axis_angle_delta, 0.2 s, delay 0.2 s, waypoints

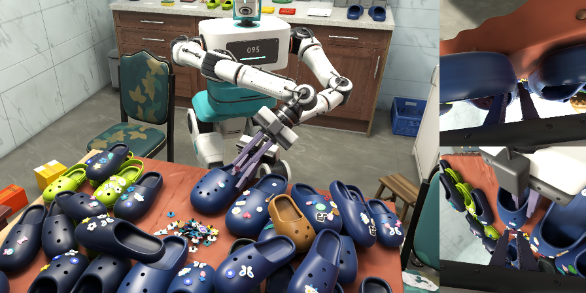R 621 -207 120, 12 -76 -64, 65 55 -53, 18. L 598 -214 38, 58 -73 -36, 78 62 0, 24. Camera 1475 -512 732, -82 24 -52, 28 96 0

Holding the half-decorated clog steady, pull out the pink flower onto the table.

right position: -1.4 -3.5 -0.3; rotation: 0.54 -0.10 0.83 18.4; gripper: 0.0
left position: 0.0 0.0 0.0; rotation: -0.05 -0.55 -0.83 0.5
